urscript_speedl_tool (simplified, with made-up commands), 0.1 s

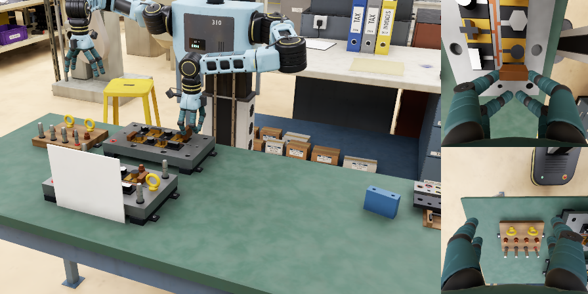R -498 500 1652, 0 100 0, 93 0 -37, 112, tips 19 -66 131, 19 66 131, -19 66 131, -19 -66 131. L -85 618 1393, 0 100 5, 36 -5 93, 38, tips 19 26 131, 19 -29 131, -19 -10 127, -19 10 127. Base. Camera 717, 1 44 90, 100 -1 0

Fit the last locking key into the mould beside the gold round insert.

right: speedl(in_tool([0.000, 0.000, 0.000, 0.00, 0.00, 0.00]), a=5)
right: rq_move(0)
right: set_thumb([0.000, 0.000, 0.000])
right: set_index([0.000, 0.000, 0.000])
right: set_middle([0.000, 0.000, 0.000])
right: set_ring([0.000, 0.000, 0.000])
left: speedl(in_tool([-0.002, -0.004, 0.022, 0.00, 0.00, 0.00]), a=5)
left: rq_move(203)
left: set_thumb([0.000, 0.000, 0.000])
left: set_index([0.000, 0.000, 0.000])
left: set_middle([0.000, 0.000, 0.000])
left: set_ring([0.000, 0.000, 0.000])
set_base([0.000, 0.000, 0.00])
